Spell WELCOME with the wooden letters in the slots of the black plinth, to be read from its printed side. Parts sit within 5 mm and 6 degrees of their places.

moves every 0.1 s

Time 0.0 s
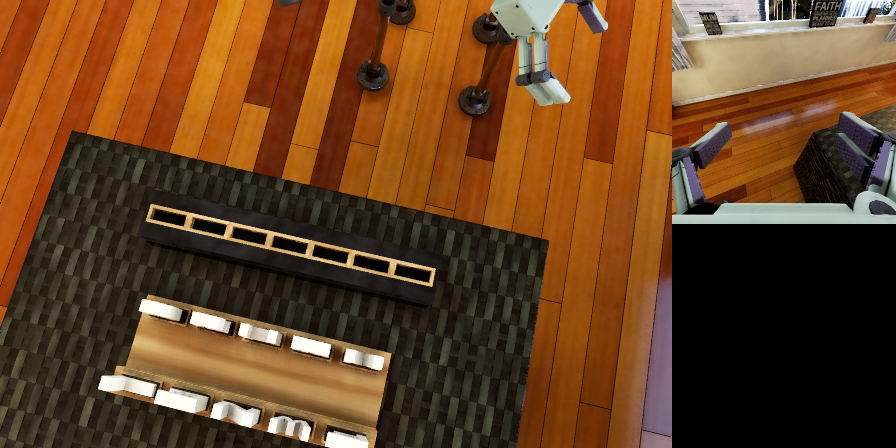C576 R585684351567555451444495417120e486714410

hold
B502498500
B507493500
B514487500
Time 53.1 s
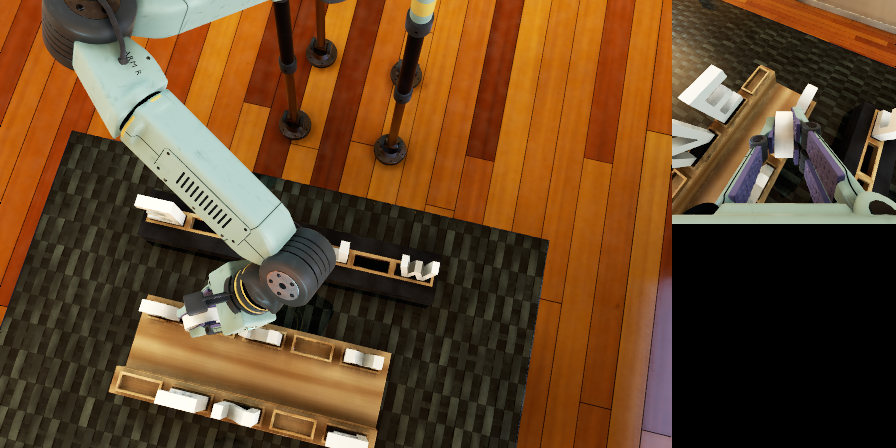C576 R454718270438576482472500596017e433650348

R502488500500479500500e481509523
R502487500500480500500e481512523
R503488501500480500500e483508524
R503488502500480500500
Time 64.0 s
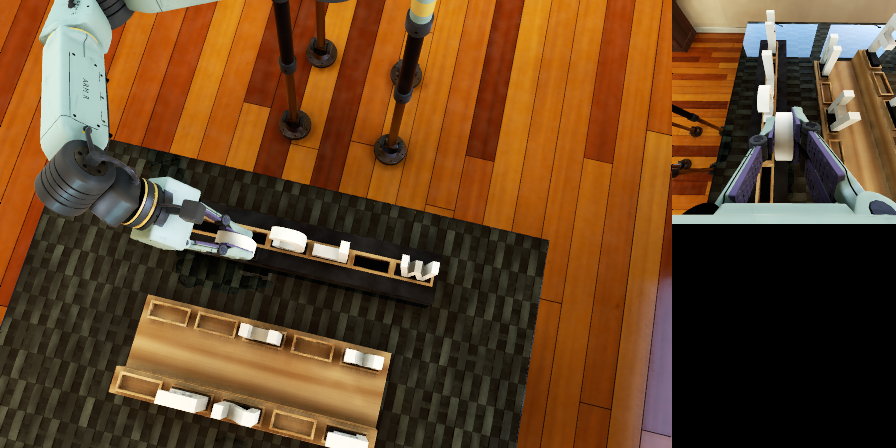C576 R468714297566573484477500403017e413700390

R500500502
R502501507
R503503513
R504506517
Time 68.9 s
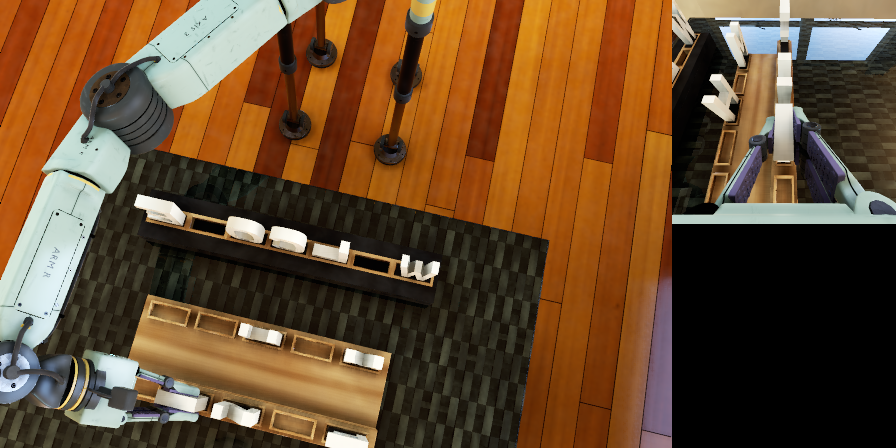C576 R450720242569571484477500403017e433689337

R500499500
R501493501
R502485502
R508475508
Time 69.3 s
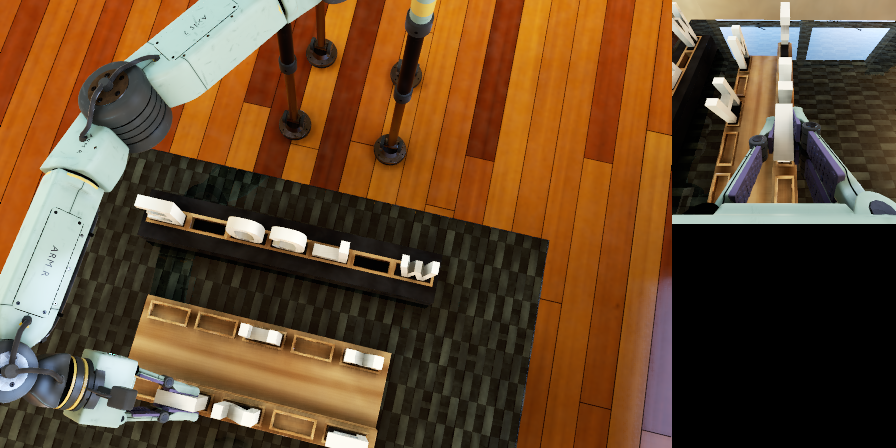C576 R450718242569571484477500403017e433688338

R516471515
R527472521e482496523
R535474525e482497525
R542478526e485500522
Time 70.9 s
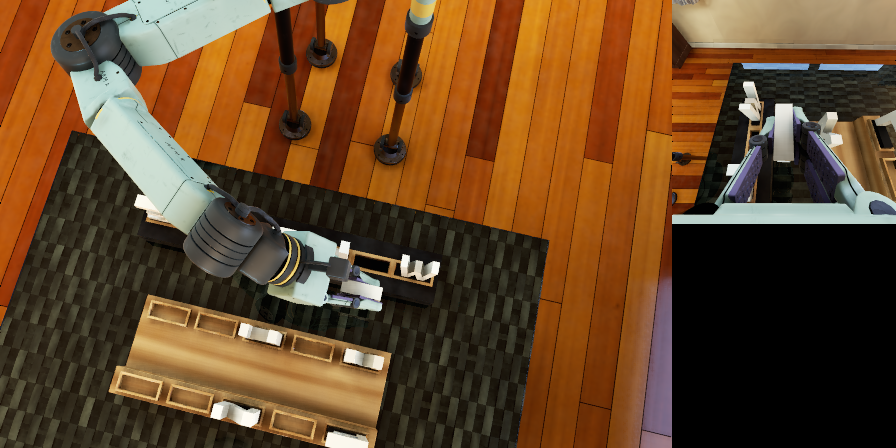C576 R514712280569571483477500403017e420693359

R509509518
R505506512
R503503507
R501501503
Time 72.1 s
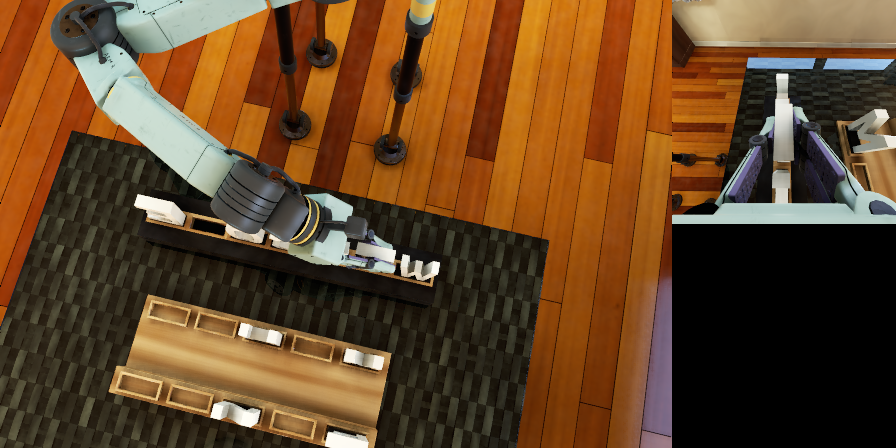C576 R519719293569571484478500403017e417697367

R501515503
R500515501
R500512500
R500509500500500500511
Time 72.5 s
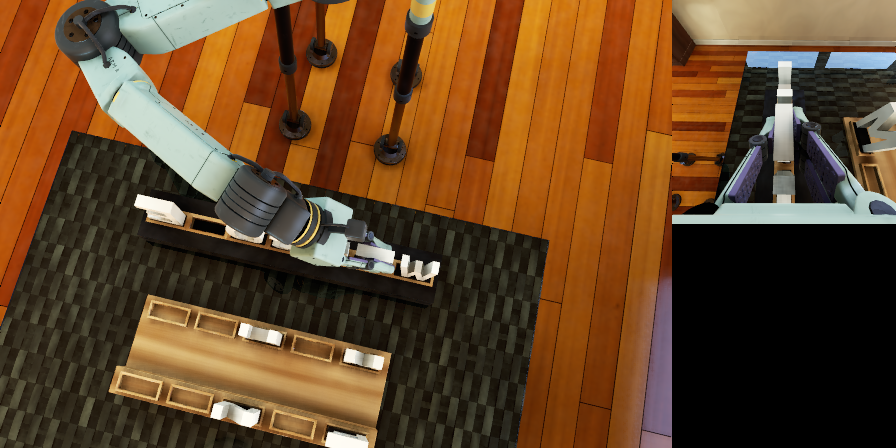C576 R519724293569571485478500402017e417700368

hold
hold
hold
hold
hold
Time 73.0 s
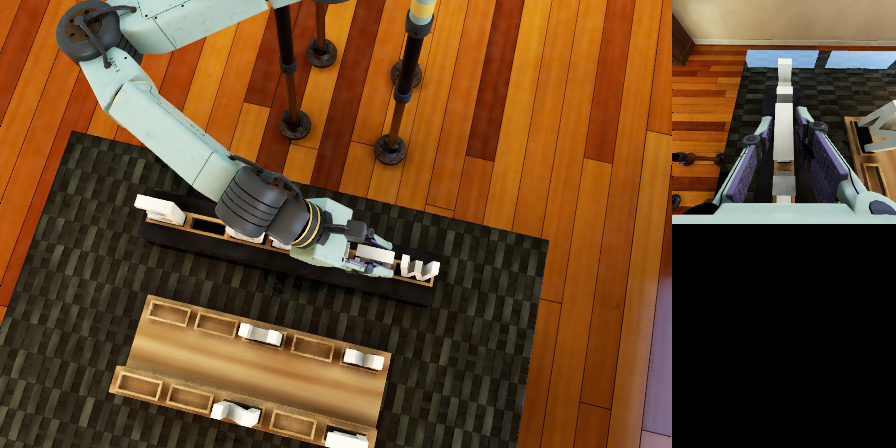C576 R519725293569571485478500402028e417700368

R501492500500500500508
R501483500
R502471499
R503465496
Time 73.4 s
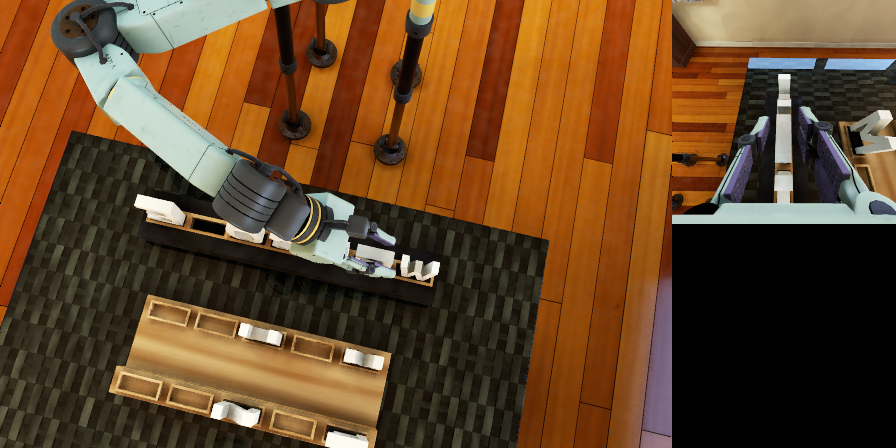C576 R520717293569571485478500403036e417697367

R501466485500500501500
R498470471500501502500
R495479459501501502500
R494487452501501502500
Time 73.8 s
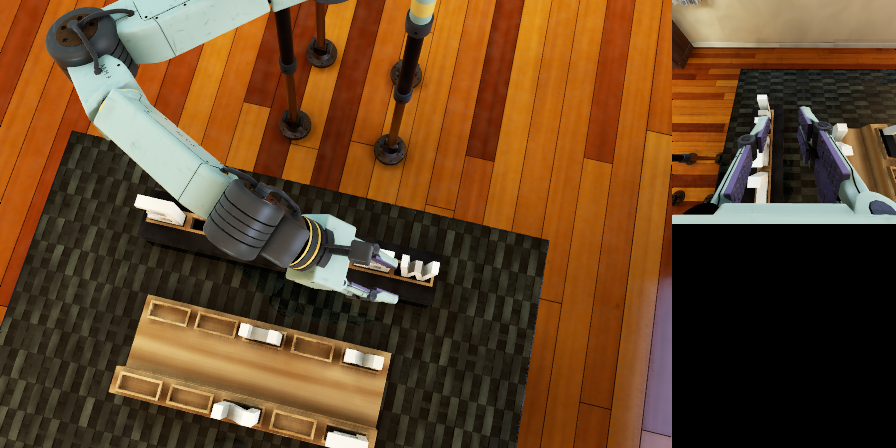C576 R518705280567573485477501403036e420688357

R492497448
R492506449
R493516455499500500500
R495523464
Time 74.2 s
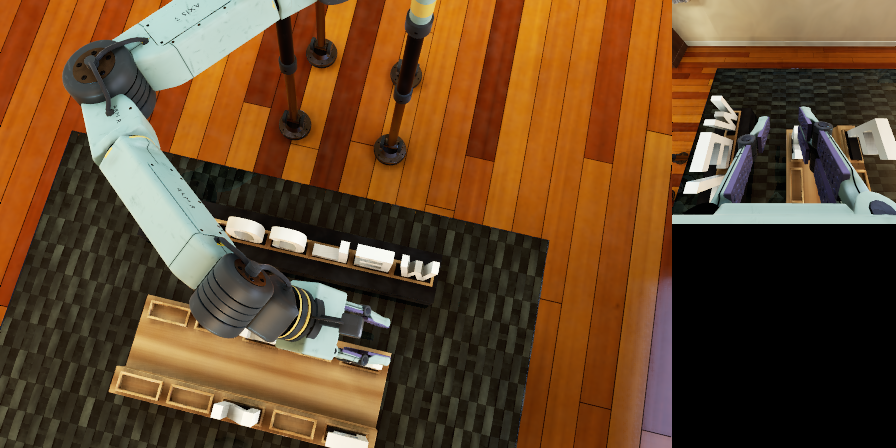C576 R516709260567573485477501403036e428687345

R497523477
R498519488
R499513496
R500508499
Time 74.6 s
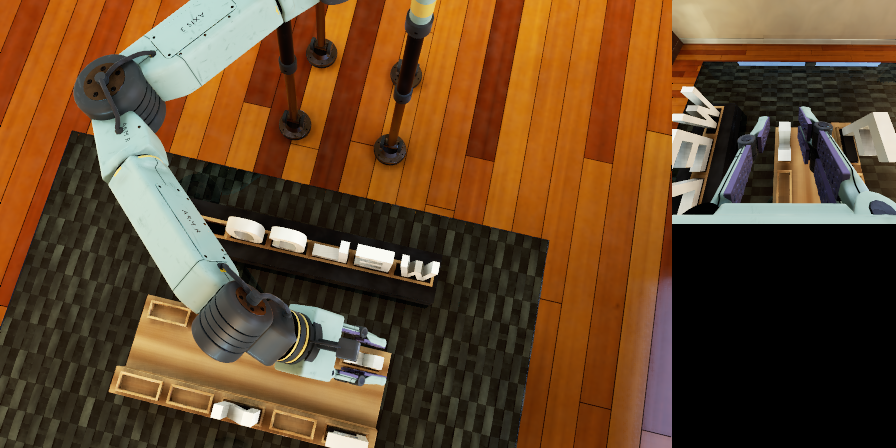C576 R515715256566573485477500403036e430691341

R500504500
hold
hold
hold
R500510500
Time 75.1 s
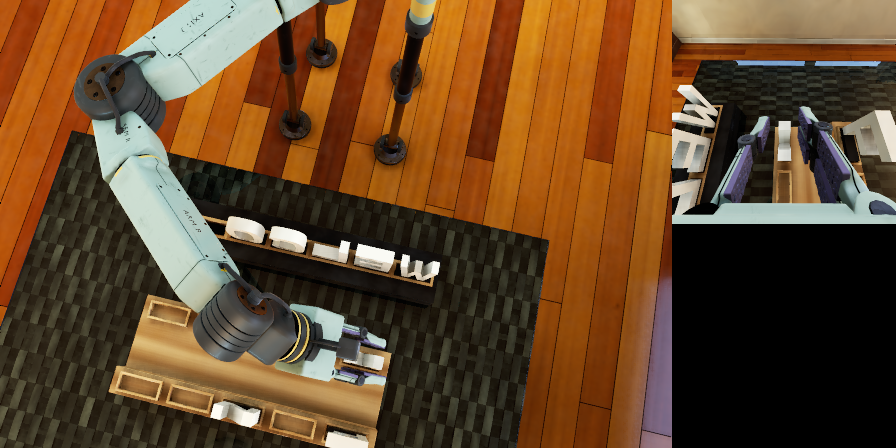C576 R515716256566573484477500403036e430691342

R499521500
R499531500
R500531500500500500464
R501524500
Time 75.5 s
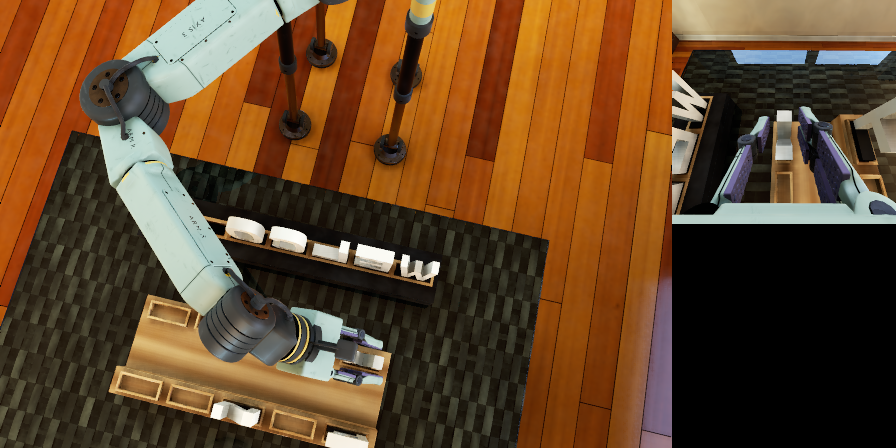C576 R515727256566573484477500403035e430697343

R500513500
R499506500
R500502500
R500501500
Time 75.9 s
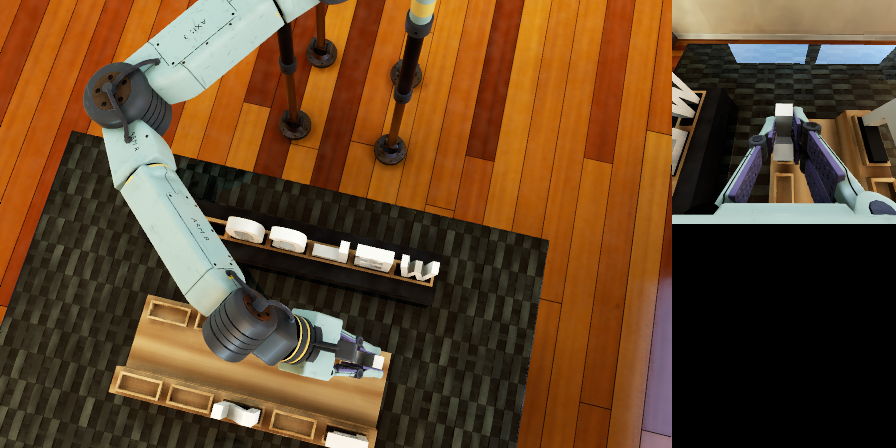C576 R515730256566573484477500403018e430699343

hold
R500500500
R499493501
R497484502
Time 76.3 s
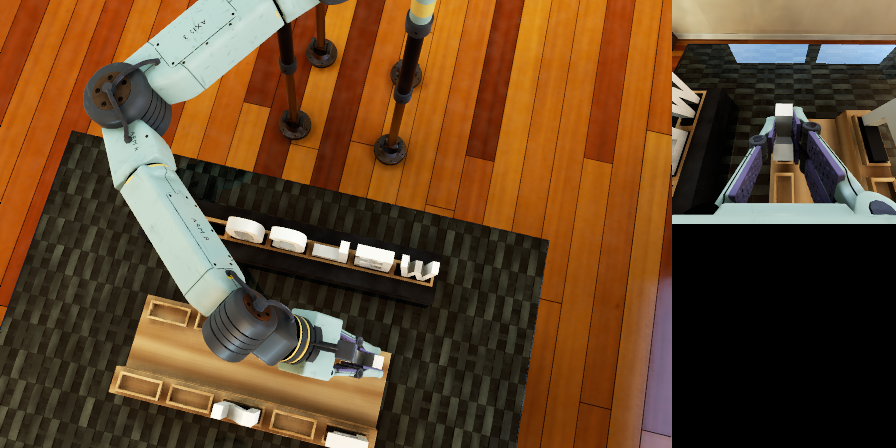C576 R515730256566573484477500403017e430699343

R489475508
R478472515
R466475521
R459480525
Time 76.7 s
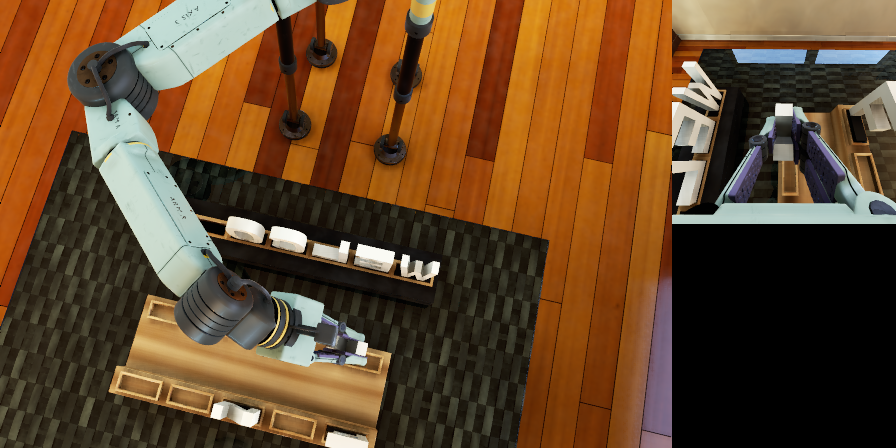C576 R508720260566573484477500403017e425694350

R454487526
R451491526
R450495526
R451496525
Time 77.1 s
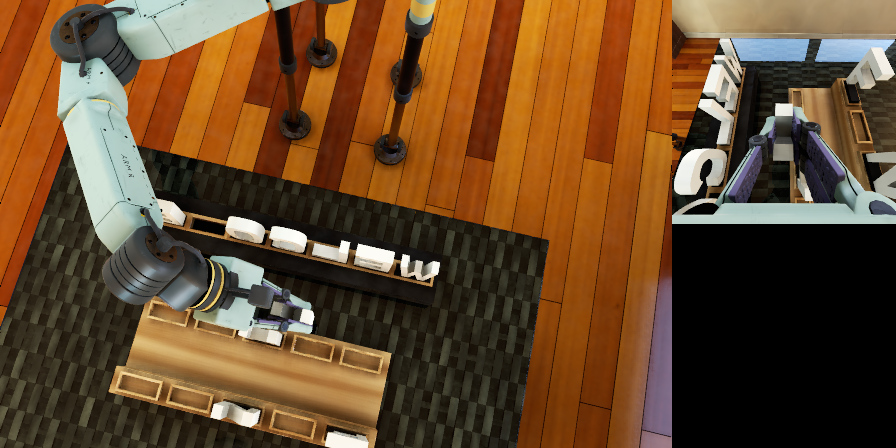C576 R487715272566573484476500403017e418695365

R450497526
R450497526
R450498528
R453498530
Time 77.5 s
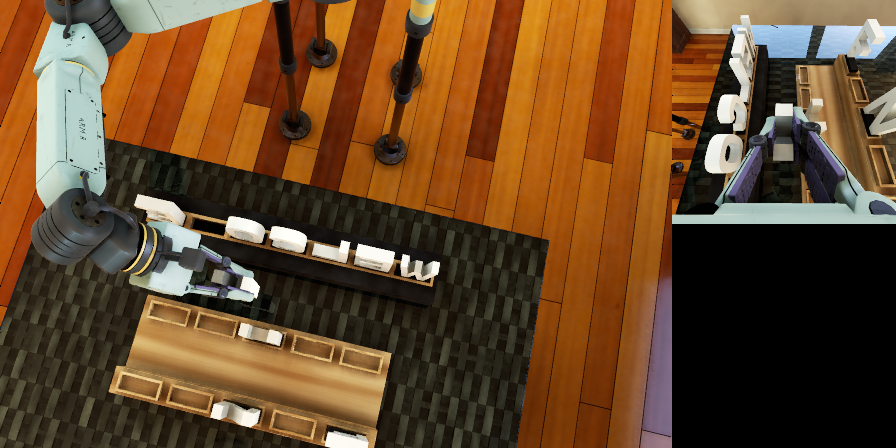C576 R466713284566573484477500403017e414696379

R458499532e495499534
R465500533
R478502529
R490504522
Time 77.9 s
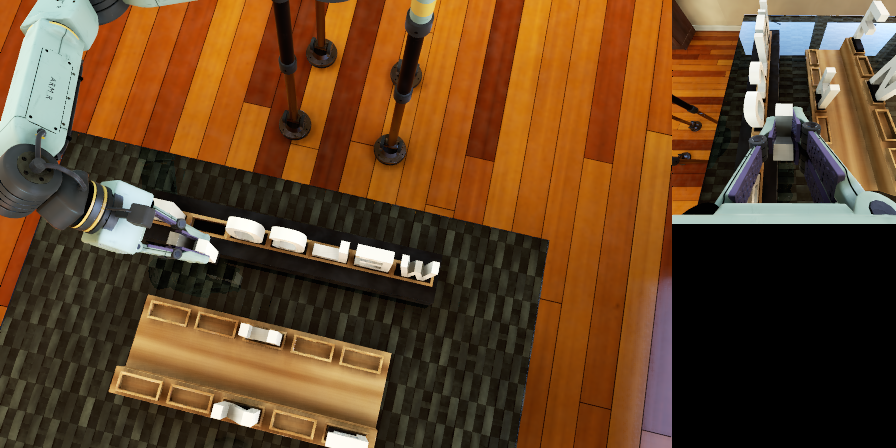C576 R452713297566573484477500403017e413697392

R498504514
R500502508
R500501504
hold
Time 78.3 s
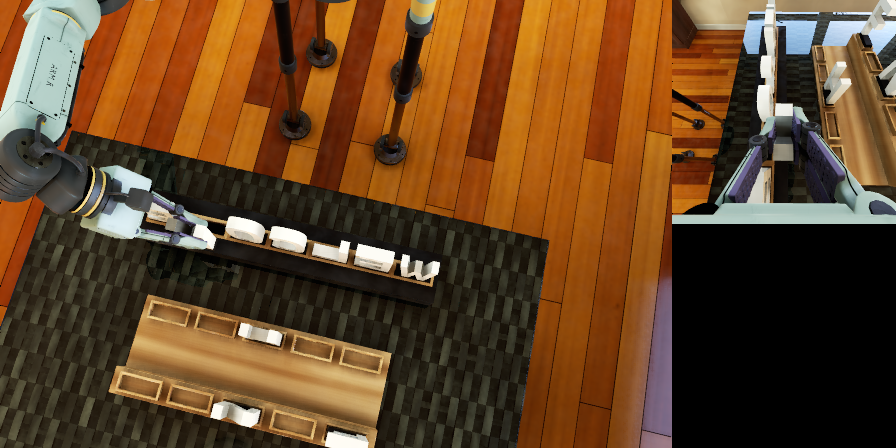C576 R451714301566573484477500403017e413698396

hold
hold
R502501507500499500500
R504503513
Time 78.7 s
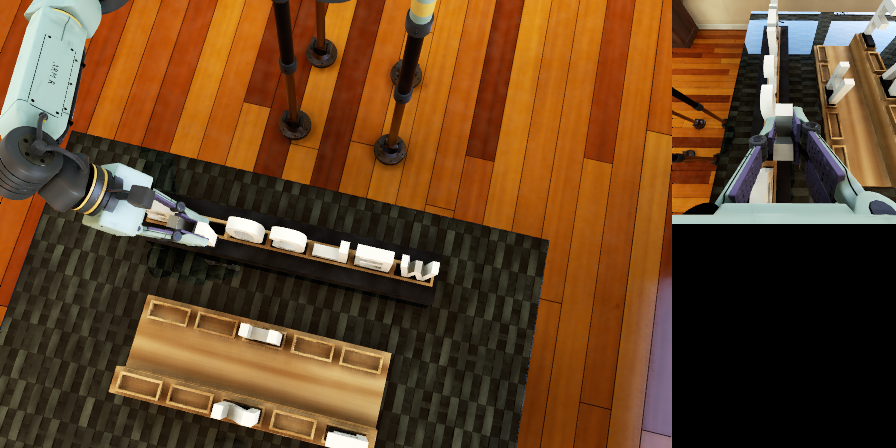C576 R451715302566573485477500403017e413699397

R504506516500499500500
R503509515
R502512511
R502513507
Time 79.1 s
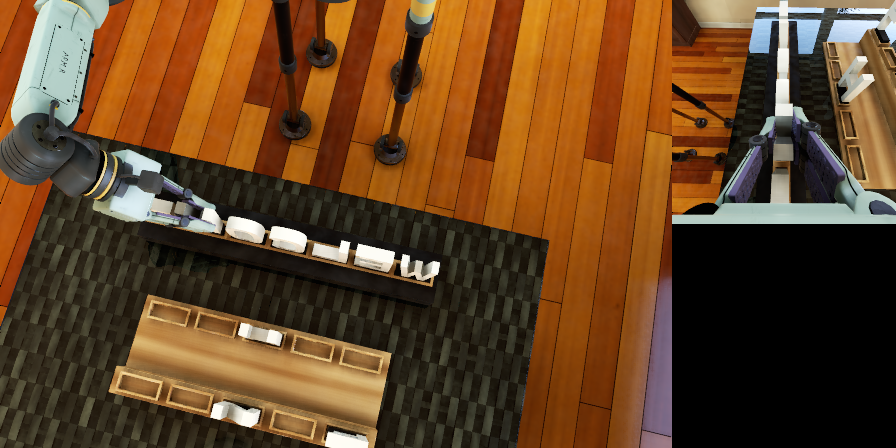C576 R453719308566573485478500402017e414702403

R501514503
R500514501
R500512500
R500510499500500500511
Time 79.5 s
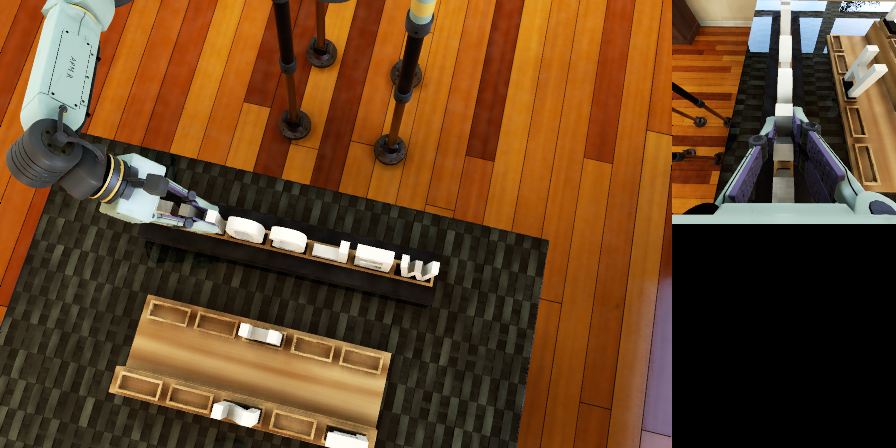C576 R453724309567573485478500402017e414705404

R500505500
hold
R500500500
hold
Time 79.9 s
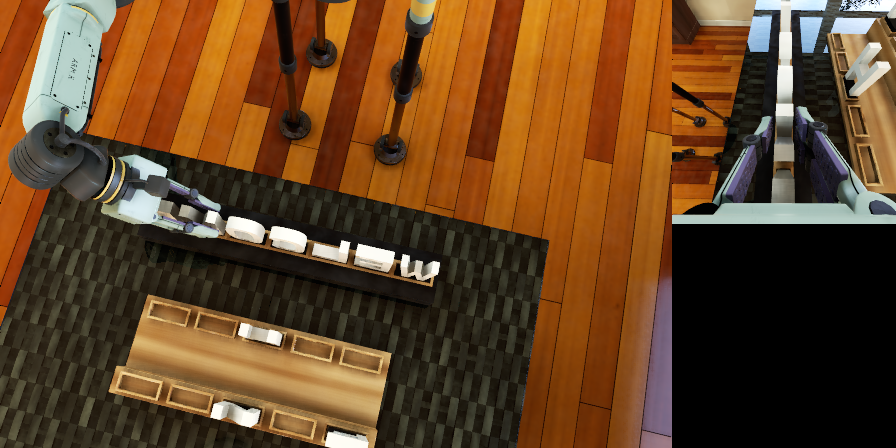C576 R453725309567573485478500402028e415706404

hold
hold
R500493500500500500540
R500484500500500500540
R499473500500500500540
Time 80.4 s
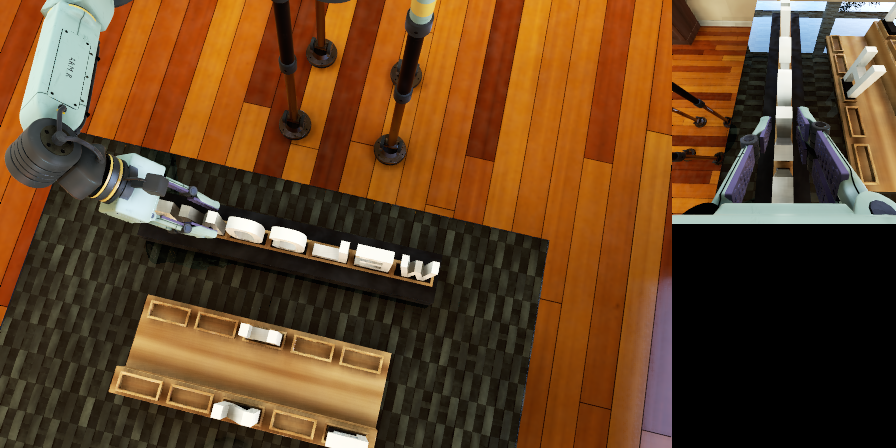C576 R453722309567573485478500402036e414704404

R498464500
R495457501
R490455503
R485460504
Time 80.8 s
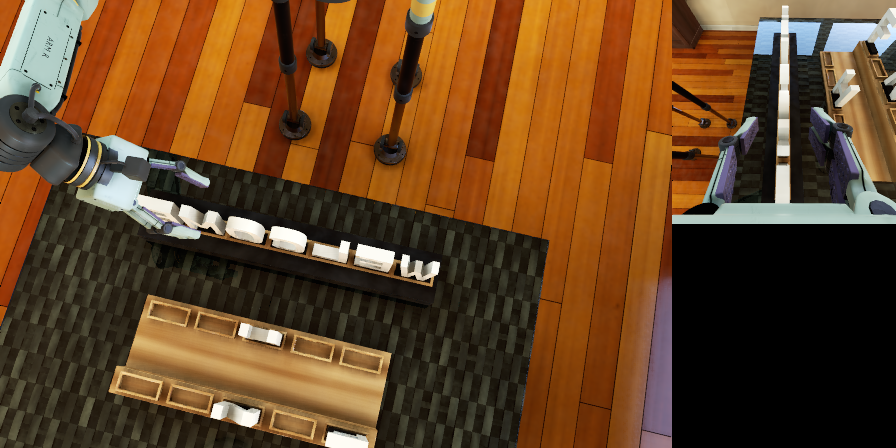C576 R451705309566573485478500402069e412695402

R482469504
R482482503
R486491503
R492497502
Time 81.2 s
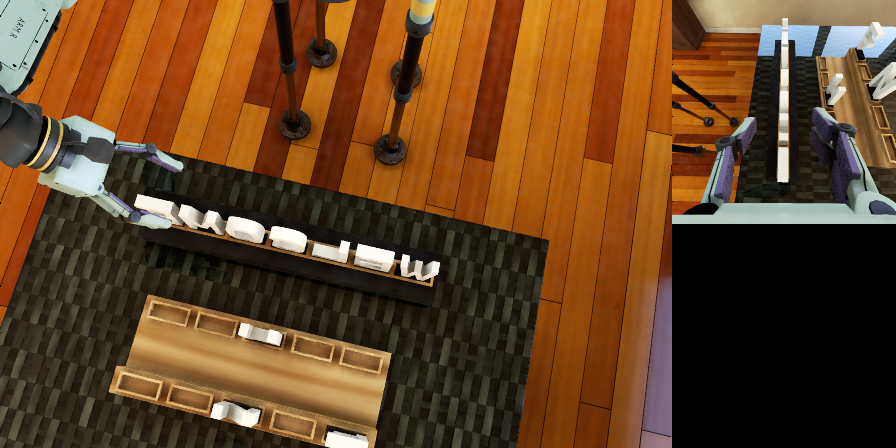C576 R444696311567573485478500402070e412690401

hold
hold
R500501500
hold
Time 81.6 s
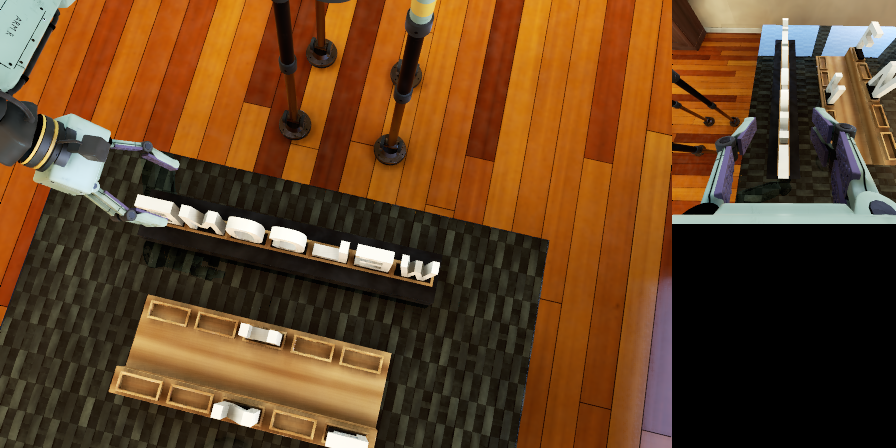C576 R443696311567573485478500402070e412690401

hold
hold
hold
hold
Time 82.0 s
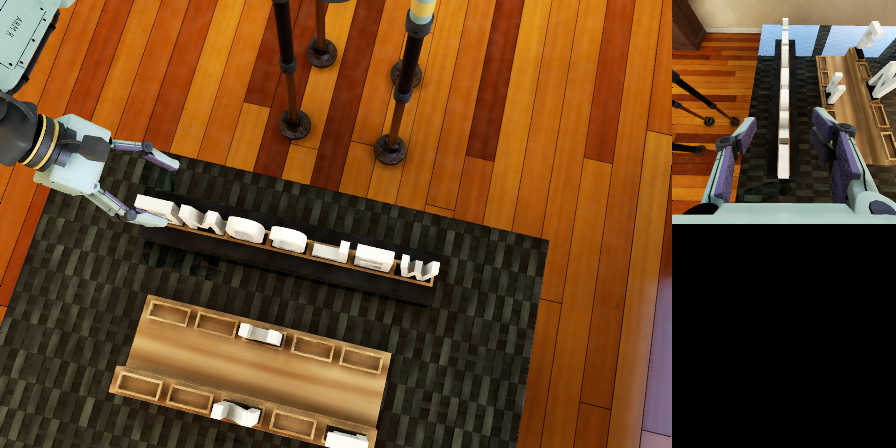C576 R443696311567573485478500402070e412690401

done
